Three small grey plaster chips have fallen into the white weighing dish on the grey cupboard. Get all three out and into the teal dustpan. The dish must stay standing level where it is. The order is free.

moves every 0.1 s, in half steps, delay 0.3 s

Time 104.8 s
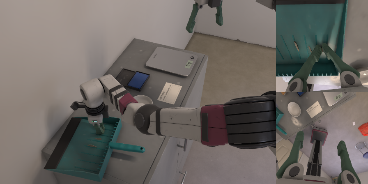C545 R546627455500600500594500534100e595591426 L449712412500600500501500600003e496648373

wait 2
L503476503
L509448508500498500500
L525434517500496500500
L541434528500492500500
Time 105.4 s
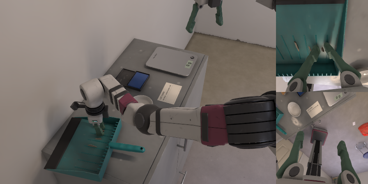C545 R546627455500600500594500534100e595591426 L449712412500600500501500600014e496648373

L557444544500488500500
L567460554498486499500
L574478561498484499500
L576494562500484500500
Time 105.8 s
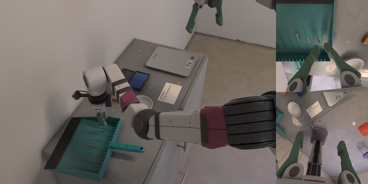C545 R546627455500600500594500534100e595591426 L454699416499600501498499600014e496650370

L573512559501484498500
L568524553500486497500
L559536545500488500500
L547544538500492500500
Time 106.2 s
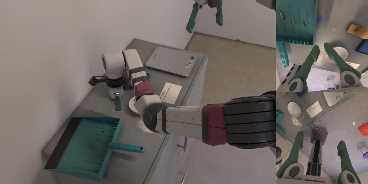C545 R546627455500600500594500533100e595591426 L470693428499600500486500599014e504652378

L533546527
L519544515
L509536508
L505528504
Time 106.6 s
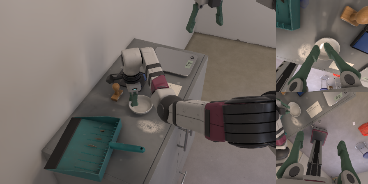C545 R546627455500600500594500534100e595591426 L483701438500600500477500597014e514653386

L502516501
hold
hold
L494500498
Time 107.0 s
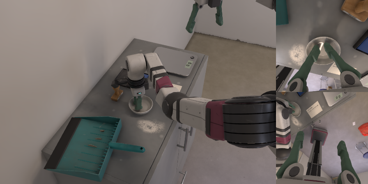C545 R546627455500600500594500534100e595591426 L486709440500600500477500597014e517652388

L487502497
L485502496
L487500497
L490498497
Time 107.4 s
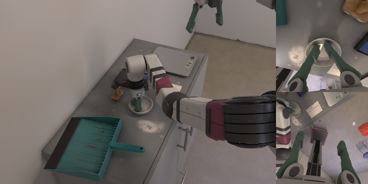C545 R546627455500600500594500534100e595591426 L485710440500600500477500597014e517652388

L490498497
L491500498
L494500498
hold
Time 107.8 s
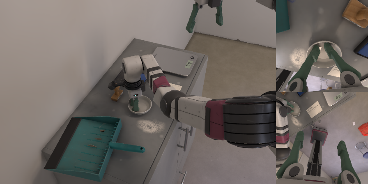C545 R546627455500600500594500534100e595591426 L482710440500600500477500597014e516651388

hold
hold
L504500501
L509494502
L513480503
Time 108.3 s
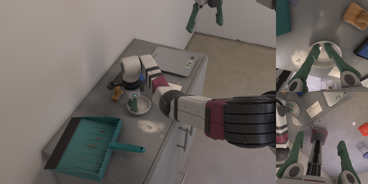C545 R546627455500600500594500533100e595591426 L481710439500600500477500597014e515650388

L515464504502500501540
L516452503498498506540
L516446503497500510540
L515446504497500513540
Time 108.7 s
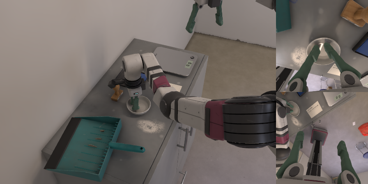C545 R546627455500600500594500534100e595591426 L483707440500600500477500597014e515651388

L513454503496500512540
L509464502497500510540
L506474502498500509535
L503488500498500506500
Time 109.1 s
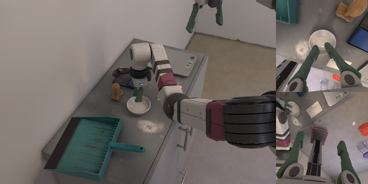C545 R546627455500600500594500534100e595591426 L486696440492600499477499597021e518653388

L500496500
hold
hold
hold
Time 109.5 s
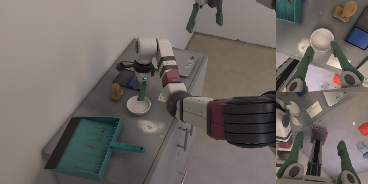C545 R546627455500600500594500534100e595591426 L487691441486599497477499597056e520653389

hold
hold
hold
hold
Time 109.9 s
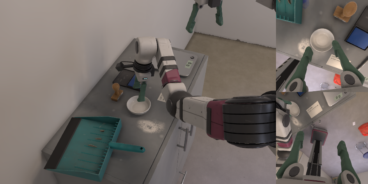C545 R546627455500600500594500534100e595591426 L487691441486599497477500597060e520653389

hold
hold
hold
hold
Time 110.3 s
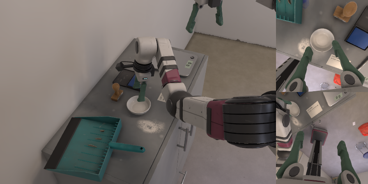C545 R546627455500600500594500534100e595591426 L487691441486599497477500597060e520653389

done
